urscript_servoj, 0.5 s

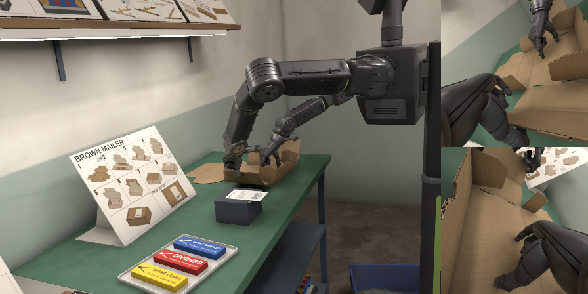R joints 66 31 -94 87 68 -36 2, 525 -30 13, 1 0 -100, 52 85 0, 48, tips 13 -2 104, 13 81 105, 5 37 63, -8 34 56, -18 33 50. L joints 103 48 -144 95 15 8 78, 535 208 68, 9 -15 -98, -65 74 -17, 32, tips 12 -8 91, 13 -70 92, 5 -37 63, -8 -34 56, -17 -33 50. Torso joints 740. Base. Camera -210 1387 517, 55 -80 -24, -83 -54 -9
servoj([1.1489, 0.5408, -1.6422, 1.5124, 1.1886, -0.6233, 0.0353]) # right
rq_move(103) # right
set_thumb([0.013, -0.002, 0.104]) # right
set_index([0.013, 0.081, 0.105]) # right
set_middle([0.005, 0.037, 0.063]) # right
set_ring([-0.008, 0.034, 0.056]) # right
set_little([-0.018, 0.033, 0.050]) # right
servoj([1.7982, 0.8342, -2.5184, 1.6560, 0.2539, 0.1441, 1.3625]) # left
rq_move(153) # left
set_thumb([0.012, -0.008, 0.091]) # left
set_index([0.013, -0.070, 0.092]) # left
set_middle([0.005, -0.037, 0.063]) # left
set_ring([-0.008, -0.034, 0.056]) # left
set_little([-0.017, -0.033, 0.050]) # left
set_torso([0.740])
set_base([0.000, 0.000, 0.0000])

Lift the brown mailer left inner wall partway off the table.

servoj([1.1242, 0.5253, -1.6532, 1.4729, 1.1989, -0.5969, 0.0034]) # right
rq_move(149) # right
set_thumb([0.013, 0.009, 0.104]) # right
set_index([0.015, 0.071, 0.106]) # right
set_middle([0.005, 0.037, 0.062]) # right
set_ring([-0.009, 0.034, 0.056]) # right
servoj([1.9813, 0.6393, -2.5626, 1.7766, 0.3613, 0.0214, 1.5048]) # left
rq_move(156) # left
set_thumb([0.013, -0.010, 0.090]) # left
set_middle([0.005, -0.036, 0.062]) # left
set_little([-0.017, -0.033, 0.051]) # left
set_torso([0.738])
set_base([0.000, 0.000, -0.0004])
